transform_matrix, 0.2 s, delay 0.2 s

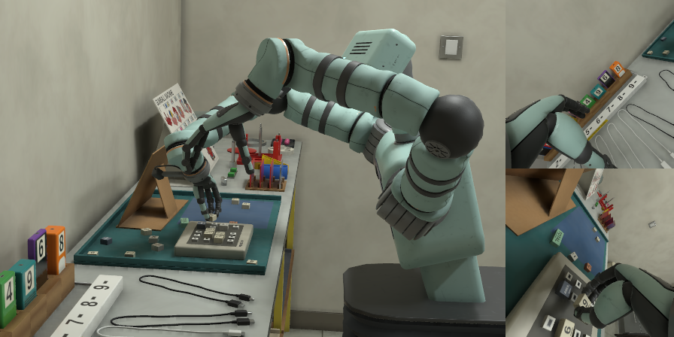R 527 -214 75, -20 6 -98, -30 -95 1, 16, tips 13 24 104, 18 53 105, 3 53 105. L 439 350 316, 0 0 -100, -100 0 0, 81, tips 13 10 103, 18 -89 104, 3 -90 105. Base. Camera 278 1695 616, 8 -97 -22, -100 -9 3
right matrix: 0.933 -0.298 -0.202 0.527 -0.293 -0.954 0.057 -0.214 -0.210 0.006 -0.978 0.075; gripper: 0.016; thumb: 0.013 0.024 0.104; index: 0.018 0.053 0.105; middle: 0.003 0.053 0.105
left matrix: 0.002 -1.000 -0.003 0.439 -1.000 -0.002 -0.001 0.350 0.001 0.003 -1.000 0.316; gripper: 0.081; thumb: 0.013 0.010 0.103; index: 0.018 -0.089 0.104; middle: 0.003 -0.090 0.105
base: 0.000 0.000 0.000

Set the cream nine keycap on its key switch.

right matrix: 0.977 0.047 -0.210 0.550 0.046 -0.999 -0.010 -0.181 -0.210 0.000 -0.978 0.069; gripper: 0.002; thumb: 0.013 0.035 0.102; index: 0.018 0.047 0.103; middle: 0.003 0.048 0.103
left matrix: 0.001 -1.000 -0.002 0.439 -1.000 -0.001 -0.003 0.350 0.003 0.002 -1.000 0.316
